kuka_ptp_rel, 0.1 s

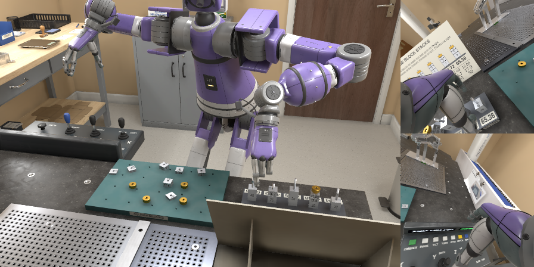R joints 125 96 -70 143 80 -92 61, 350 -332 272, 0 0 -100, 95 -30 0, 96, tips 15 -12 123, 21 106 124, 4 106 125, -13 107 122. L joints 94 88 -82 129 46 -66 72, 433 358 103, 0 1 -100, -94 -33 0, 40, tips 15 -10 117, 15 -86 122, 6 -44 75, -10 -40 66. Torso joints 443. Camera 1225 640 695, -76 -44 -48, -50 87 -1

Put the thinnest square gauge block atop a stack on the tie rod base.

L: PTP_REL {A1 -0.52, A2 -3.85, A3 0.31, A4 0.68, A5 -1.58, A6 -3.53, A7 3.18}
L: GRIP(27.1)
L: SET_thumb({thumb_x 0.3, thumb_y -3.5, thumb_z -0.2})
L: SET_index({index_x 0.2, index_y 3.6, index_z -0.8})
